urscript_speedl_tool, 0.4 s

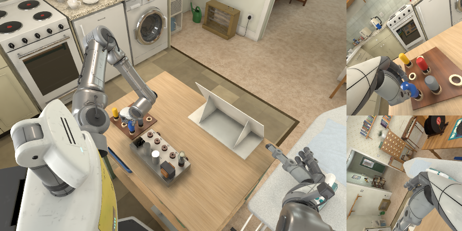R 304 512 317, -16 10 98, 89 44 10, 104, tips 9 -10 133, 25 112 135, 7 113 135, -11 113 131. L -223 1011 798, 0 100 1, 83 0 -55, 19, tips 16 -34 134, 26 -70 135, 6 -70 135, -11 -46 60. Camera 1116, 1 76 64, 100 -1 0

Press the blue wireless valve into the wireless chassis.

speedl(in_tool([0.000, 0.000, 0.000, 0.00, 0.00, 0.00]), a=5) # right
rq_move(0) # right
set_thumb([0.000, 0.000, 0.000]) # right
set_index([0.000, 0.000, 0.000]) # right
set_middle([0.000, 0.000, 0.000]) # right
set_ring([0.000, 0.000, 0.000]) # right
speedl(in_tool([0.001, 0.004, -0.116, 0.00, 0.00, -0.01]), a=5) # left
rq_move(244) # left
set_thumb([0.000, 0.000, 0.000]) # left
set_index([0.000, 0.000, 0.000]) # left
set_middle([0.000, 0.000, 0.000]) # left
set_ring([0.000, 0.000, 0.000]) # left
